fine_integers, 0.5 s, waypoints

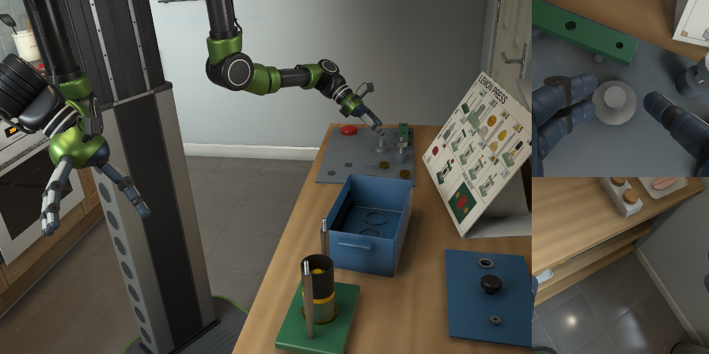R 455 -355 333, 67 -24 -71, 1 -95 32, 126, tips 0 -75 146, 12 74 147, -12 74 147. L 280 616 89, 43 52 -74, 77 -64 0, 36, tips 0 27 145, 12 -26 146, -12 -26 147. Base. Camera 1102 -579 707, -67 58 -47, 69 72 -9
45495,-35512,33335,26462,1746,10076,12610,0,-7486,14559,1151,7367,14672,-1152,7367,14672,27988,61632,8908,-24232,-11403,-9392,3571,0,2670,14539,1152,-2580,14647,-1152,-2640,14681,0,0,0

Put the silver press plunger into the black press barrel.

45497,-35526,33332,26475,1741,10077,12610,0,-7483,14560,1151,7360,14675,-1151,7360,14675,28766,62487,6811,-25727,-12095,-6905,2984,0,2432,14540,1151,-2280,14647,-1152,-2299,14681,-11,4,-3
